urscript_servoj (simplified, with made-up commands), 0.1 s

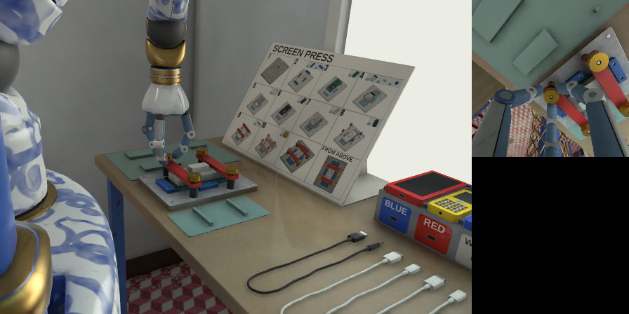R joints -100 -41 -133 118 -47 41 144, 363 -270 56, 1 0 -100, -83 -55 0, 29, tips 0 -22 146, 21 8 146, -19 14 146. Torso joints 525. Base. Camera -441 -117 359, 88 -33 -35, -33 -94 6
servoj([-1.7487, -0.7153, -2.3182, 2.0541, -0.8123, 0.7219, 2.5125])
rq_move(203)
set_thumb([0.000, -0.022, 0.146])
set_index([0.021, 0.008, 0.146])
set_middle([-0.019, 0.014, 0.146])
set_torso([0.525])
set_base([0.000, 0.000, 0.0000])

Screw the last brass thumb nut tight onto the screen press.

servoj([-1.7483, -0.7146, -2.3169, 2.0529, -0.8108, 0.7234, 2.5119])
rq_move(192)
set_thumb([0.000, -0.025, 0.146])
set_index([0.024, 0.013, 0.146])
set_middle([-0.022, 0.013, 0.147])
set_base([0.000, 0.000, 0.0001])
